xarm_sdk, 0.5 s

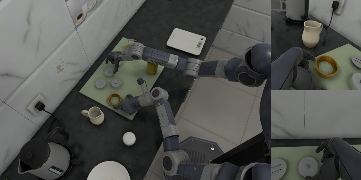R 726 -286 954, 31 35 -89, 77 -64 2, 45, tips 15 6 124, 15 88 125, 6 43 75, -10 40 66, -21 39 60. L 602 -101 928, 61 -36 -71, -50 -86 0, 55, tips 15 1 125, 15 -96 125, 6 -42 70, -10 -40 62, -21 -39 57. Base. Camera 379 317 1881, 16 -46 -87, -96 -27 -3
right.set_servo_cartesian([725.6, -285.6, 954.2, 178.9, -27.7, 50.8])
right.set_gripper_position(402)
right.move_thumb(15.4, 5.5, 124.3)
right.move_index(15.2, 88.5, 125.5)
right.move_middle(6.3, 43.5, 74.6)
right.move_ring(-9.6, 40.0, 66.2)
right.move_little(-21.4, 39.0, 59.8)
left.set_servo_cartesian([602.3, -101.1, 927.5, 179.6, -45.2, -30.1])
left.set_gripper_position(486)
left.move_thumb(15.2, 0.9, 125.0)
left.move_index(15.2, -95.8, 125.4)
left.move_middle(6.4, -42.1, 70.4)
left.move_ring(-9.6, -39.7, 61.6)
left.move_little(-20.9, -38.6, 56.6)
base.move(0.0, 0.0, 0.0)

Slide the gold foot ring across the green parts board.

right.set_servo_cartesian([725.8, -285.7, 953.9, 178.9, -27.7, 50.8])
right.move_index(15.1, 88.8, 125.3)
right.move_middle(6.3, 43.5, 74.7)
right.move_ring(-9.6, 40.0, 66.3)
right.move_little(-21.1, 39.3, 60.1)
left.set_servo_cartesian([596.3, -102.5, 926.8, 179.7, -45.1, -30.0])
left.set_gripper_position(541)
left.move_thumb(15.4, 5.9, 123.8)
left.move_index(15.1, -99.4, 125.2)
left.move_middle(6.4, -43.1, 74.3)
left.move_ring(-9.6, -39.9, 65.4)
left.move_little(-20.7, -39.1, 59.7)
